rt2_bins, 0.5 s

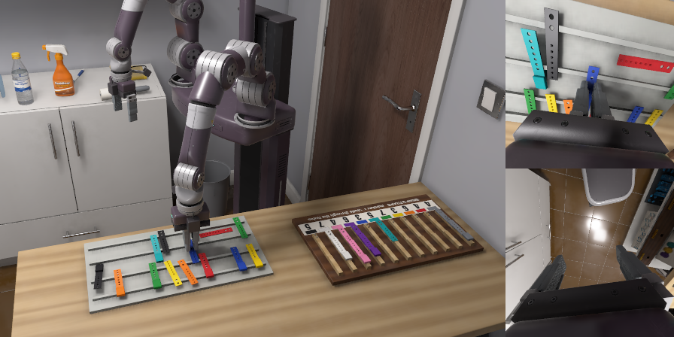R 308 -202 178, 0 0 -100, 0 100 0, 94. L 435 368 34, 1 0 -100, -93 37 -1, 11. Base. Camera 1026 1266 950, -57 -63 -53, -76 65 3

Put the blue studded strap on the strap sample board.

0 128 128 128 128 128 128 0 128 127 127 128 128 128 255 128 128 128
